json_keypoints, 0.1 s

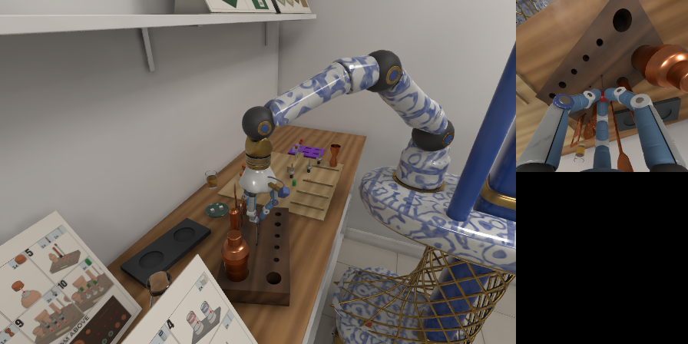R 378 498 159, 1 3 -100, 71 70 2, 7, tips 0 -10 146, 11 7 146, -10 7 146. Base. Camera 44 969 616, 50 -71 -49, -82 -57 -1
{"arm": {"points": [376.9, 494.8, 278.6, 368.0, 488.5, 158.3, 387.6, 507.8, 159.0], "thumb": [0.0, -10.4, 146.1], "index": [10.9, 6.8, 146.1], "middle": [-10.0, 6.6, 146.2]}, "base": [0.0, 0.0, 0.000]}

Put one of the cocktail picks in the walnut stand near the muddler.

{"arm": {"points": [377.1, 494.5, 278.0, 370.9, 490.9, 157.8, 385.1, 504.9, 158.3], "thumb": [0.0, -3.3, 142.6], "index": [0.4, 1.5, 140.4], "middle": [0.8, 1.3, 140.6]}, "base": [0.0, 0.1, 0.000]}
